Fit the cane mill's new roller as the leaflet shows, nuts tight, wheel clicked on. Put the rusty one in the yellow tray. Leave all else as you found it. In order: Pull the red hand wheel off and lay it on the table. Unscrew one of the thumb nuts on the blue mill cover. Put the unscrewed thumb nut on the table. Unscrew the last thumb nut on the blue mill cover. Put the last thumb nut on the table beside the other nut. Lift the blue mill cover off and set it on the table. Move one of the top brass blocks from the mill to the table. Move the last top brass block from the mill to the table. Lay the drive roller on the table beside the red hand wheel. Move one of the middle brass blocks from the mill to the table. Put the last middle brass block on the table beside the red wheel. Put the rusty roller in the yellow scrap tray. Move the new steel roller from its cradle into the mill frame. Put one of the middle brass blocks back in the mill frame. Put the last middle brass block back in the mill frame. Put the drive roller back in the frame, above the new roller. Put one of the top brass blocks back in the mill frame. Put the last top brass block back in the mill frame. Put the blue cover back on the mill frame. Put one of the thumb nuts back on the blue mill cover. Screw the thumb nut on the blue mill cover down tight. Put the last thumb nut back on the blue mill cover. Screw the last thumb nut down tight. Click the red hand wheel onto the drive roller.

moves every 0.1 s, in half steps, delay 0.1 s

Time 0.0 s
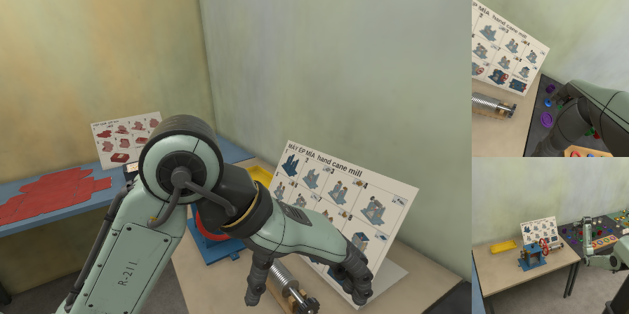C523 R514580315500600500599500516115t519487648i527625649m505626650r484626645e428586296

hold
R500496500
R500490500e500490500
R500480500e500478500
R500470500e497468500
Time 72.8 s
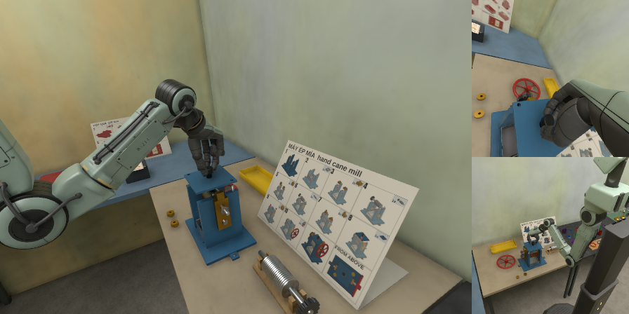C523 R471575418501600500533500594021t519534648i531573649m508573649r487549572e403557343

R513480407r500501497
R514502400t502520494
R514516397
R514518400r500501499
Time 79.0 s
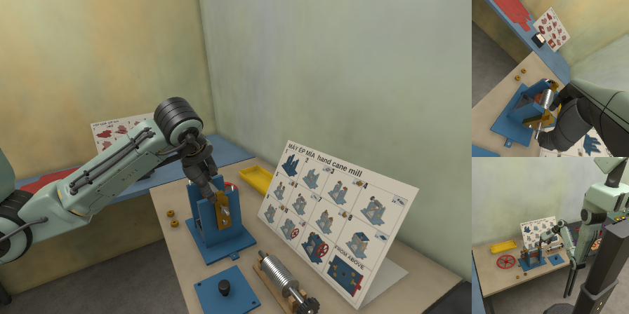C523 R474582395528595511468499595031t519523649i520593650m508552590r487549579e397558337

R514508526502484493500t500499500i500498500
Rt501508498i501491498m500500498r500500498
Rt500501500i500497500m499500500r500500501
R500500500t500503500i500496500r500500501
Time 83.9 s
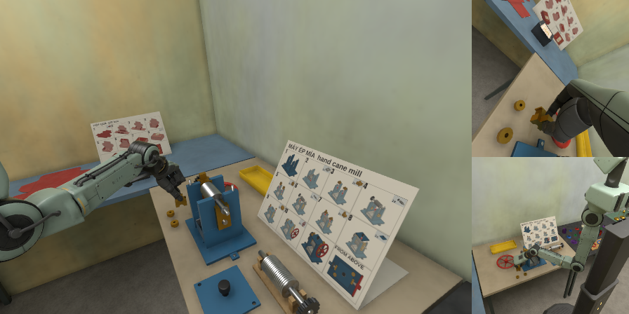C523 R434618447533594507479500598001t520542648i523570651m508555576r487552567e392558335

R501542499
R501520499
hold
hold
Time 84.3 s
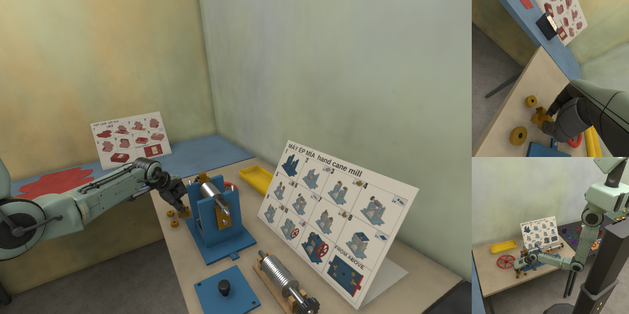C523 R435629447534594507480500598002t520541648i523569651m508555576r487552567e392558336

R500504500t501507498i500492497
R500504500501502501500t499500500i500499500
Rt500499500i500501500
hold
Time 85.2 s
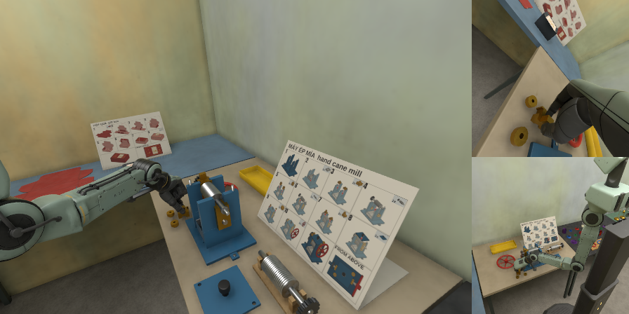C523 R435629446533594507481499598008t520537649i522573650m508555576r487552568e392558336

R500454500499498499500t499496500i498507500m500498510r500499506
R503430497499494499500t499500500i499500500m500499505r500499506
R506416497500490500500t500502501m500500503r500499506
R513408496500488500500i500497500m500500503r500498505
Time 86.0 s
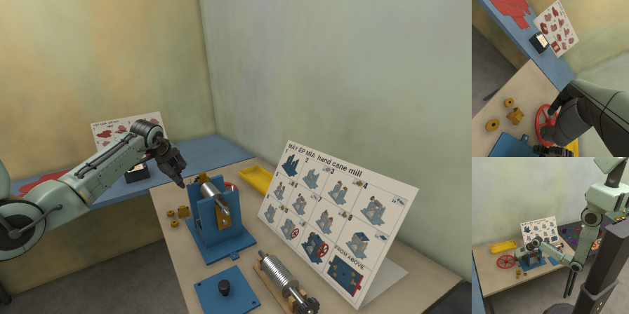C523 R441598444533594512469499595015t520533649i520581650m508552589r487548580e393558336

R567432474499490499500
R570434474499488499500
R565440475497488500500
R554466481497490500500
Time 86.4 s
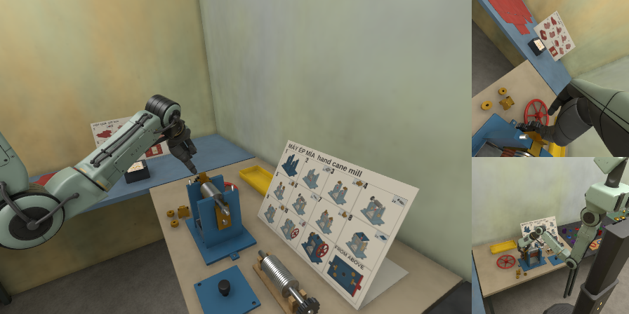C523 R455583439532594515460499592015t520533649i520580650m508552589r487548580e398558343

R537496486499492501500
R520506492
R506502497499498499500
hold
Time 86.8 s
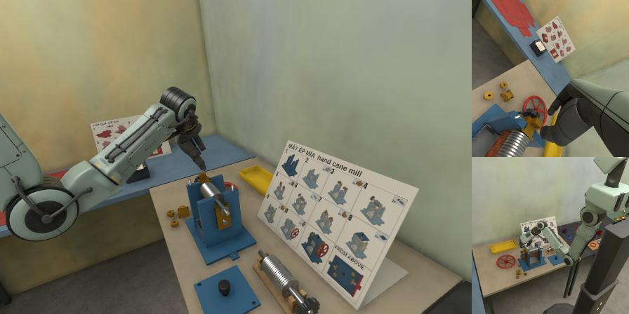C523 R461581436530594516456499590015t520533649i520580650m508552589r487548580e404557346

hold
R500520500500502500500
R501538499
R501542499
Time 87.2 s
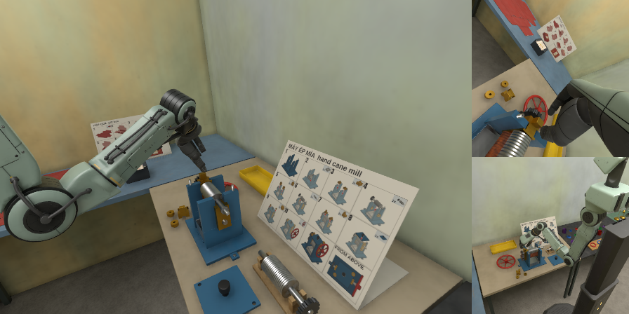C523 R461584436531594515456500590015t520533649i520580650m508552589r487548580e403557346

R500536500
R500520500
R500506500
R500500500
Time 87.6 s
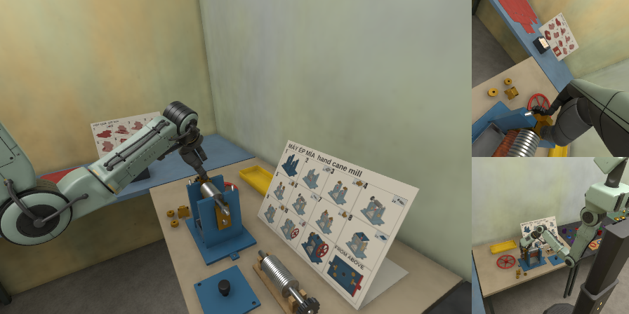C523 R461590436531594515456500590015t520533649i520580650m508552589r487548580e402557345

hold
Rt500503500i500498500
Rt500506500i500495500
hold
Rt500506500i501495500
Rt500505500i501495500
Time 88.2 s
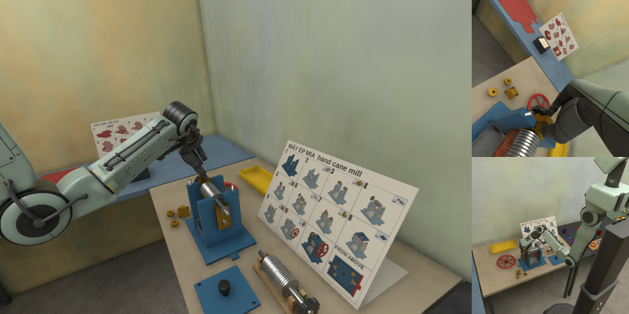C523 R461590436531594515456500590007t520538649i521576650m508552589r487548580e402557344

Rt500505500i501495500
Rt500500499i500495500
Ri500495500
Rt500506498i500497499
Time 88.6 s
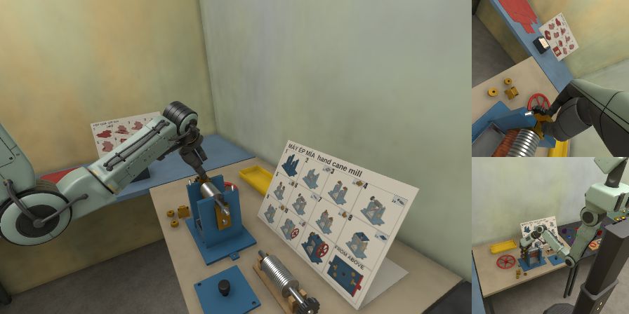C523 R461590436531594515456500590003t520540649i521571651m508552589r487548580e402557344

Rt500512497i501493497m500500497r500501497
Rt501518496i502489496m500500496r500500496
Rt501517495i502488495
R499496501i502487496m500500496r500500497
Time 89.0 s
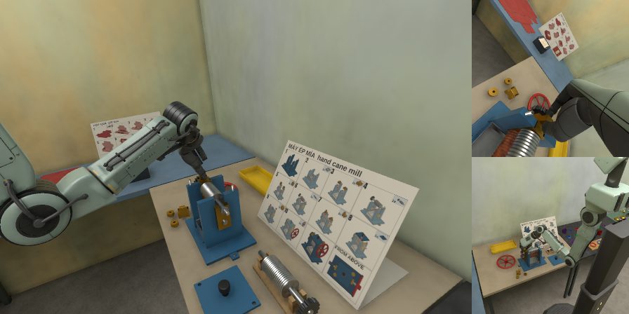C523 R461590436531594515456500590000t520542649i521571650m508553586r487549577e402557344

R499480501t501515495m500500496r500500497
R499456501500502500500m500500496r500500497
R496436504500504500500i502486495m500500496r500501497
R487432513500506500500m500500496r500501497
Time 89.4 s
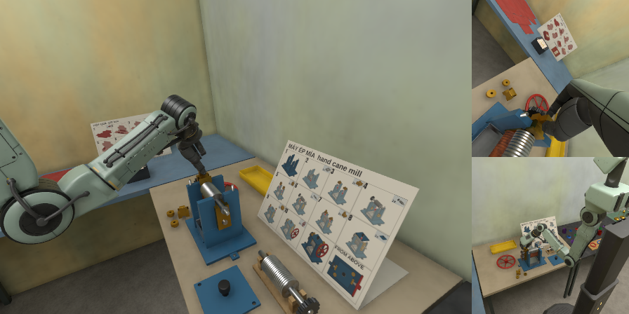C523 R461584436531594515457500590000t519543649i521571650m508553582r487548573e402557345

R463452531500508500500
R438484549500510500500m500500497r500501497
R428518558500510500500
R428540558500508500500m500501498r500501498
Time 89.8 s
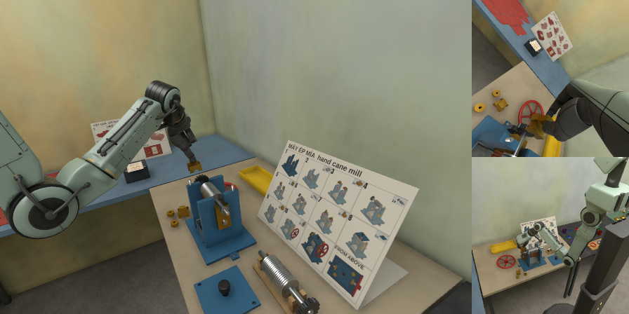C523 R452577444532594513463500593000t519543649i521571650m508553577r487550569e402557348

R428550556501508501500t502514496r500501498
R430552554503508500500
R431552553503508500500
R434556553503508500500
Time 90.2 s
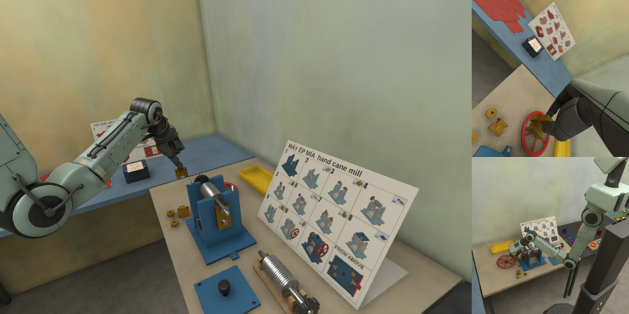C523 R436589456533594510469501595001t520542649i521571650m508554576r487551567e398557348

R444568546503508500500
R454582536501508501500
R470592524501508501500
R481596515503506500500
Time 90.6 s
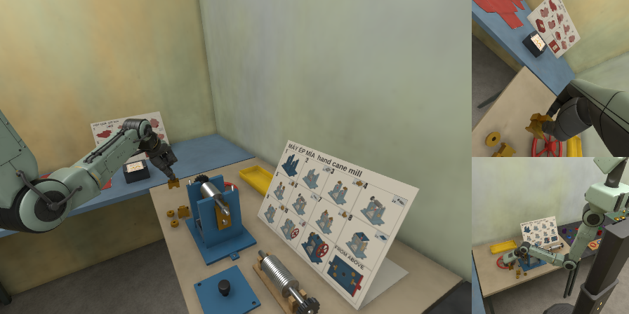C523 R425605466533594507476501597001t520542649i521570650m508554576r487551567e396557350

R489594508503506500500
R494584503503506500500
R497564500501504499500
R500542500
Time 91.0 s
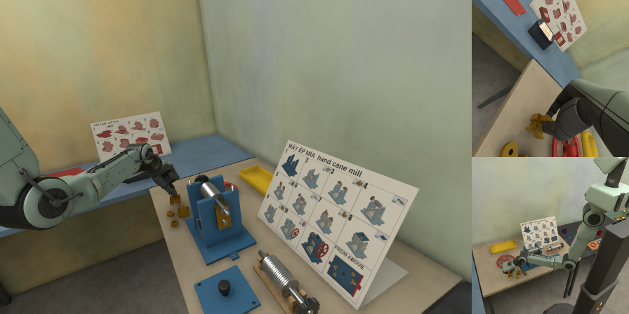C523 R422625467533594506481500598001t520542649i521570650m508554576r487551567e396557351

R501520499
hold
hold
hold
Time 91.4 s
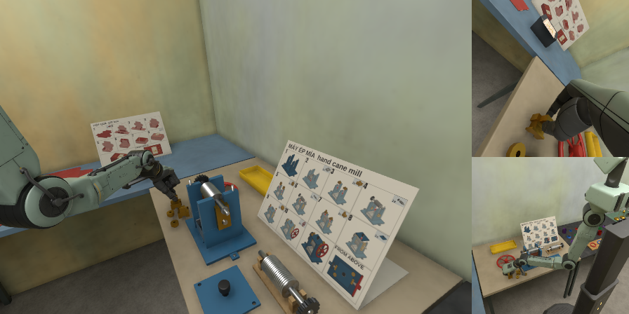C523 R422629467534594507481500598001t519542649i521571650m508554576r487551567e396557352

R500502500500502500500t501511497i502490497
Rt500504499i500497499
Rt500499500i500501500
hold
Rt500499500
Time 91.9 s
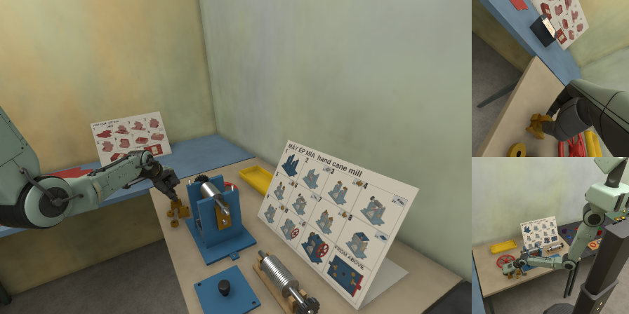C523 R422629467534594506482500598002t519542649i521572650m508554576r487551567e396557352

Ri500501500
Rt501497500i500503500
R501496499t501492500i499507500m500499503r500499504
R501476499t500493500i499506500m500497505r500497507
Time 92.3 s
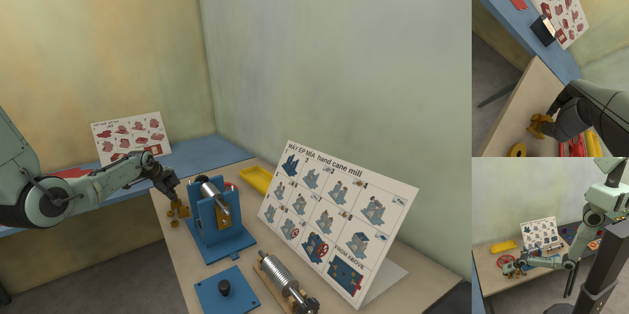C523 R422629467534594506482500598006t519539649i521574650m508554576r487551567e396557352

R500458500t500496500i499502500m500499509r500497508
R500470500m500501506r500499507
R500490500t500501500i500499500m500500504r500500505
Rm500500503r500500504
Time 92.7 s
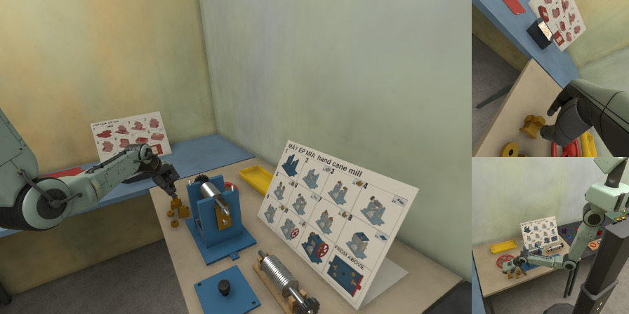C523 R423623467534594507482500598013t520534649i520578650m508553585r487548577e395557351

Rr500500502
Rm499501502
Rt500495501i500507502m499500506
Rt499481503i501521503m498505528
Rt500465501i504534501m498532553
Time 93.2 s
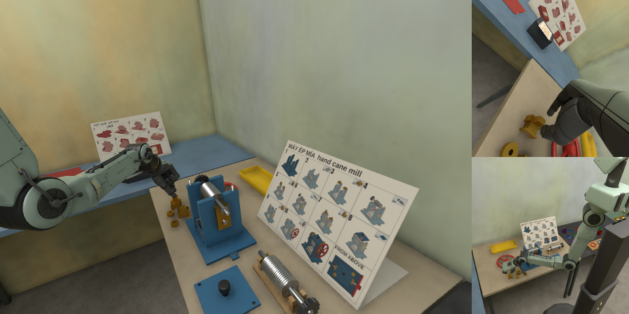C523 R423623467534594506482500598013t520534649i521580651m508552588r487548579e395557351

Rt500460497i508537497m500560553
Rt501471496i507525496m502561532
Ri506513497m502544509
Rm501521501
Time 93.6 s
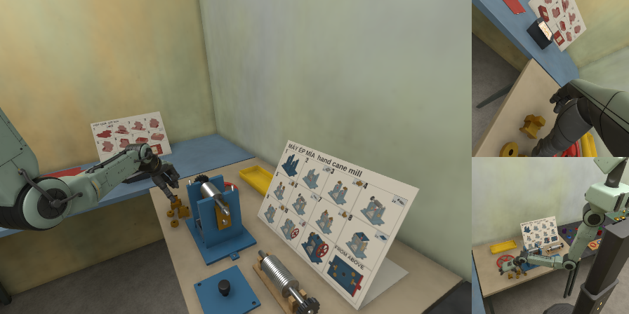C523 R423623467534594506482500598102t519492649i528621650m507605649r487548579e395557351

hold
hold
hold
R501474499501508504500t500505501i500496501m500499500
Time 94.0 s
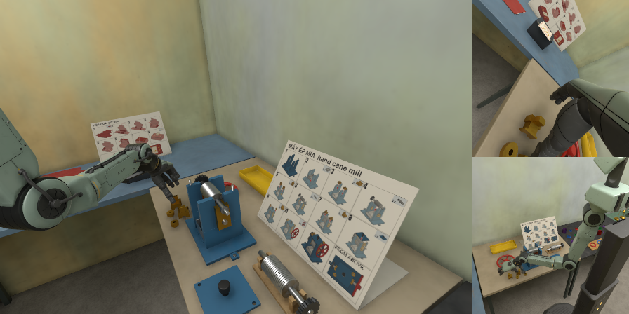C523 R423623467534594506482500598115t520487648i530625649m508626650r487548579e395557351

R506448497503520506500t500509501i500493501m500495500
R511428492504528507500t500511501i500490501m500492500
R519420482503534509500t499511500i500490500m500489500
R532422472504536510500t499511500i500490500m500489500
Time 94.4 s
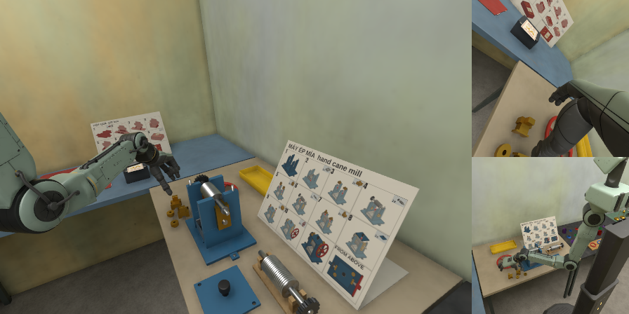C523 R424611466530595504498497600101t520498649i530616650m508620650r487548579e395557349

R542430465504538510500t500511500i500490500m500489500
R553442454503538509500t500511500i500490500m500489500
R562450443503538509500t500505500i500490500m500489500
R567456437503538509500t500503500i500497500m500495500
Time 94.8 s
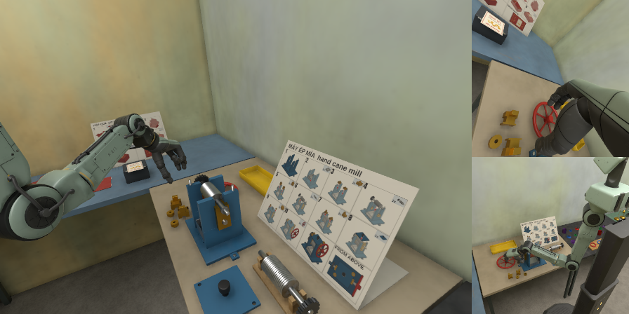C523 R434596457523597500526494596074t520511649i530603650m508605650r487548579e395558346

R572458433503538509500t500503500i500497500m500495500
R572458433503538509500t500501500i500500499m500499500
R572460433503538509500t500505499i500496499m500496499r500500499
R572460433503538509500t500501500i500499500m500498500r500500501
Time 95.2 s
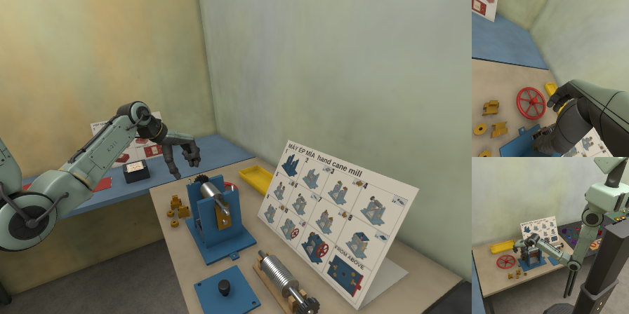C523 R448587442515599498553494585067t520514649i530599650m508600650r487548579e394558341

R570462435503536509500t500504500i500498500m500497499r500501500
R566472439503536509500t500499500i500501500m500499500r500500501
R559486443503538509500t500499500
R547508454503538509500m500501500
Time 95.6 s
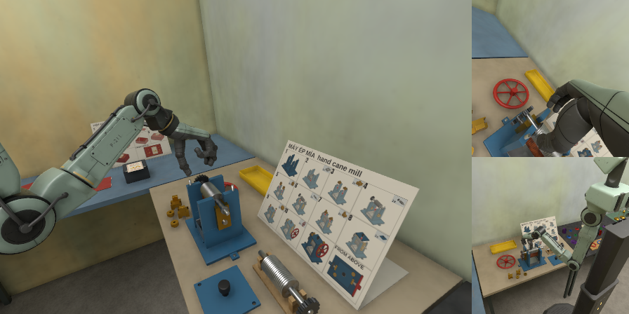C523 R463580428506600499574496567062t520516649i530597650m508597650r487549580e395558340

R537528467501536507500
R523540481500530506500
R511542492501522504500
R503526497501512501500
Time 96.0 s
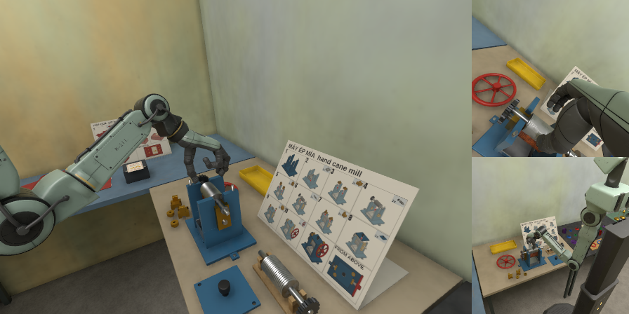C523 R469586422500600500589500546064t520515649i530598650m508598649r487548580e396558340

hold
hold
R500500500
R500504500
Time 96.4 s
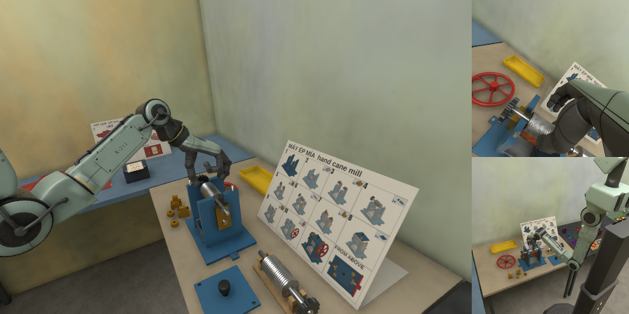C523 R469588422500600500590500543064t520515649i530598650m508598649r487548580e395558339

R501518499500498500500
R501534499
R501540499
R500542500
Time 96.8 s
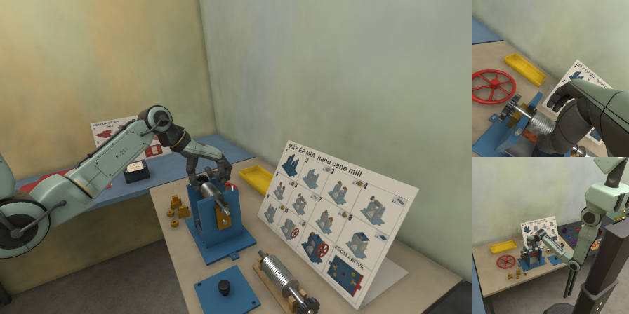C523 R469593422500600500590500544064t520515649i530598650m508598649r487548580e394558338

R500540500
R499532499
R499518499
R500506500
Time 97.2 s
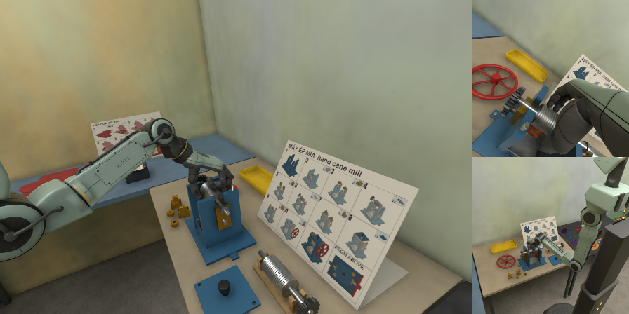C523 R469601421500600500590500544064t520515649i530598650m508598649r487548580e393558337

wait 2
Rt500504500i500496500m500497500
Rt500505500i500495500m500495500
Rt500505500
Rt500504500i500496500m500495500
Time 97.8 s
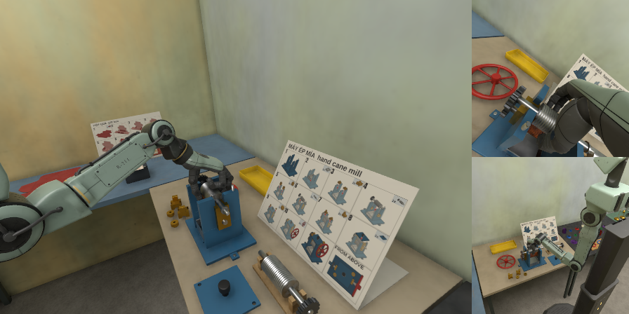C523 R469601422500600500590500544059t520518649i530595650m508595650r487548580e393558336

Rt500504500i500496500m500496500
Ri500496500m500496500
Rt500504500i500496500m500496500
Rt500499500i500496500m500496500
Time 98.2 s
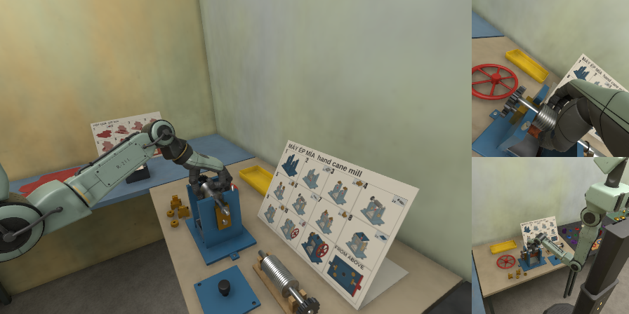C523 R469601421500600500590500544050t520522649i530590650m508590649r487548580e393558336

Rt500498500i500496500m500496500
Rt500501500i500501500m501500500
Rt501516497i500495499m500495498r500500498
Rt502530493i499488497m500488496r500500496
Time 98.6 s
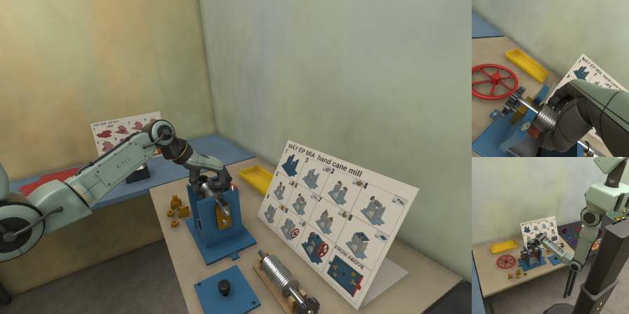C523 R470601422500600500590500544048t520520649i530587650m508587650r487548580e393558336

Rt503538489i499482496m499482494
Rr500500496
R501486501t503537489i498481496m499481494r500500497
R500466500i498482496m499482494r500500497
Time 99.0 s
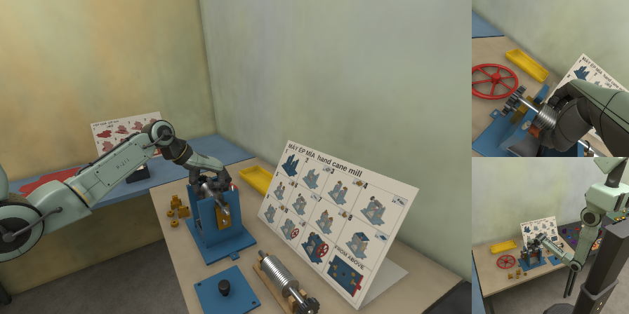C523 R469602421500600500590500544043t520525648i531586649m508586649r487548576e393558336

R501444501r500500497
R500430503r500501497
R493414510
R483406525r500501497
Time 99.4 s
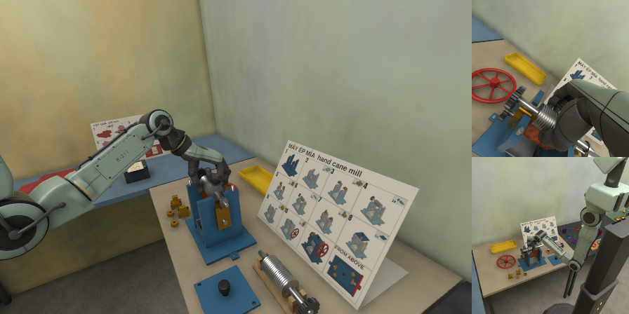C523 R469593422500600500590500544043t520524649i531586650m508586650r487549572e394558338

R470422549
R455460571
R446492583t504538488r500502498
R445514584
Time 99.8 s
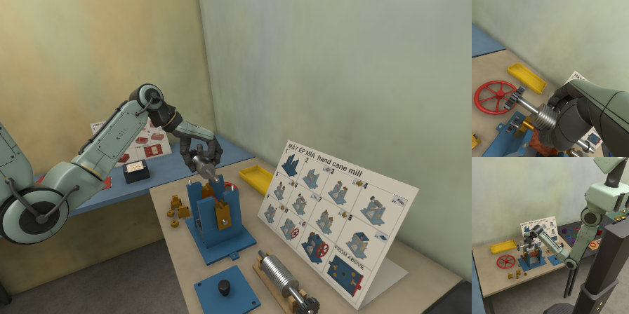C523 R463579432500600500590500544043t519524649i531586650m508586650r487550569e398558346

R445524581
R447528580
R448528581
R448526581
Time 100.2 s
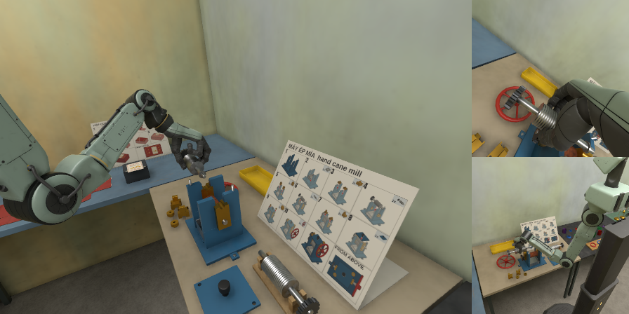C523 R451586450500600499590500544043t520524649i531586650m508586650r487552567e399556356

R448526581
R447526580
R448530578
R449534577
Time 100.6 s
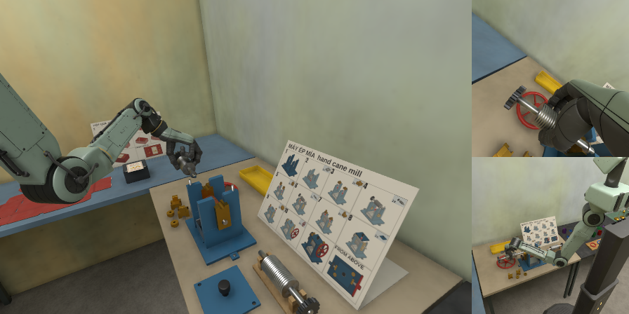C523 R440594468500600499590500544043t520524649i531586650m508586650r487552567e398553368

R454542570
R461554560
R471564548
R480570534
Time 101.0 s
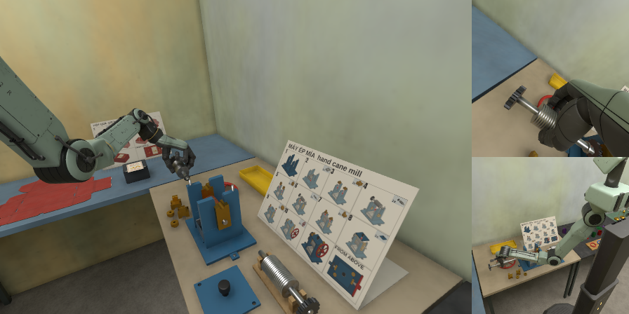C523 R429606484500600499590500544043t520524649i531586650m508586650r487552567e396547381

R486572522
R490568513
R496564507
R500552503
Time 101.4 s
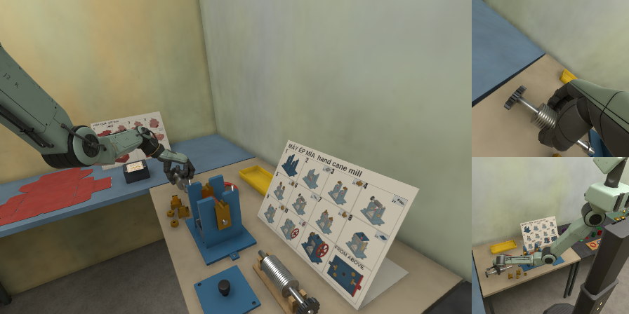C523 R425623490500600499590500544043t520524649i531586650m508586650r487552567e395542390

R500536500
R501514499
hold
R501494496
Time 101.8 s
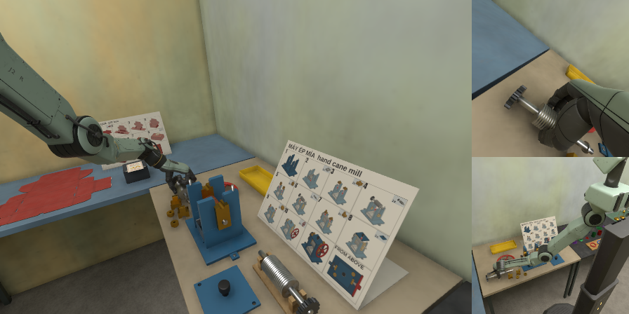C523 R425633491500600500590500544043t520524649i531586650m508586650r487552567e395538396

hold
hold
hold
R500500500t502526494i499488498m500489497
Rt500506499i500497499m500497499
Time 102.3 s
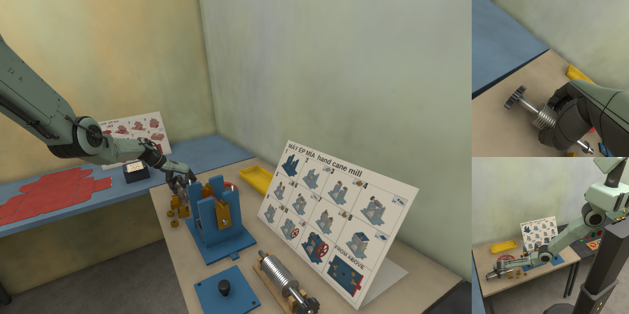C523 R425633491500600500590500544043t520524649i531586650m508586650r487552567e395538396

Rt500499500i500501500m500501500
hold
Ri500501500m500501500
Rt501500500i500501500
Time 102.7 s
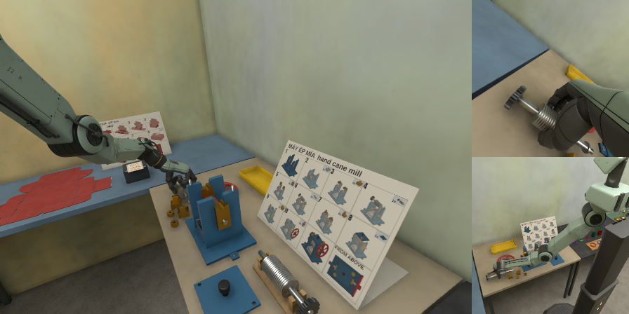C523 R425633491500600500590500544047t520522649i531587650m508588650r487552567e396538396

R500500497t500497500i500503500m500503500
R500496497t500493500i500507500m500507500r500498504
R500474497t500494500i500508500m500509500r500499506
R500450497t500497500i500504500m500505500r500499506
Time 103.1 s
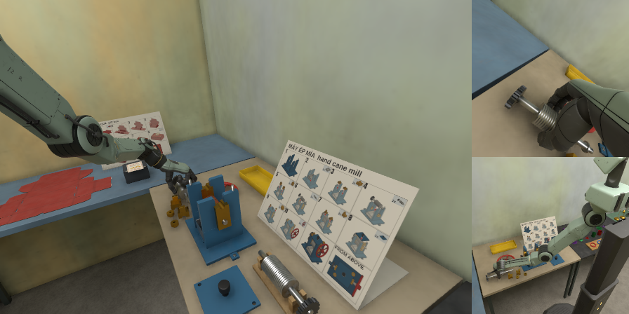C523 R425633491500600500590500544053t520519649i531591650m508591650r487551568e396538396

R502440493499494499500m500501500r500499507
R502440487497488497500t500501500i500499500m500498500r500499506
R505446479497484497500r500499505
R508452465499480496500
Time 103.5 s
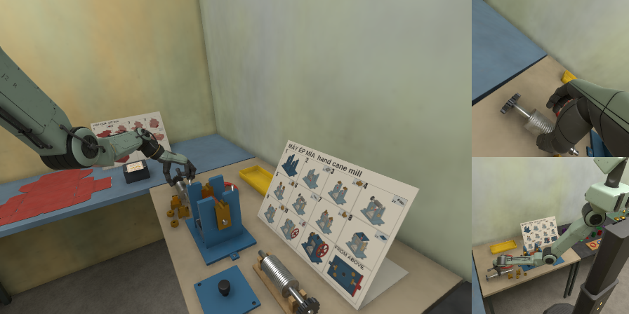C523 R425621489501600500588499548061t520516649i531596650m508596650r487549577e395544387

R509458449499476496500
R511460439497474494500
R514460428497472494500
R517462420497470494500
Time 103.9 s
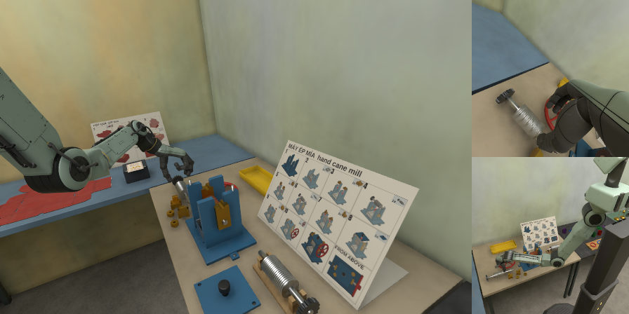C523 R427611480505600499578496562059t520517649i531595650m508595650r487549579e395551372

R520462411496468493500
R523462403496466493500
R528462400496464493500
R534460400496464493500
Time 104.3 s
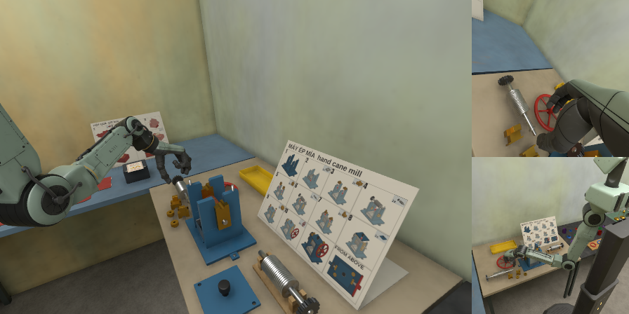C523 R432602461510599500560494579059t520517649i531595650m508595650r487549579e395557350

R542460406496464493500
R548462412496466493500
R553464420496466493500
R555466427496468493500
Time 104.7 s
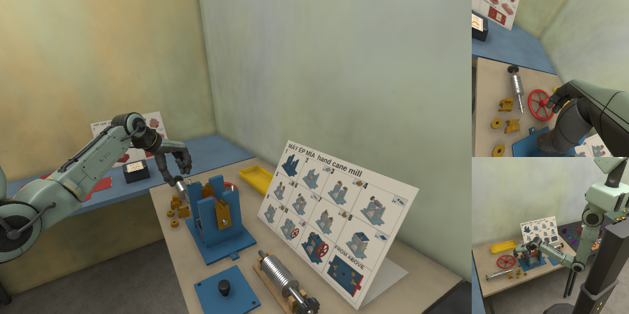C523 R441593440516599501536493593059t520517649i531595650m508595650r487549579e391558333

R559468432496470493500
R563468436496470493500
R566470439496470493500
R567474440496468493500
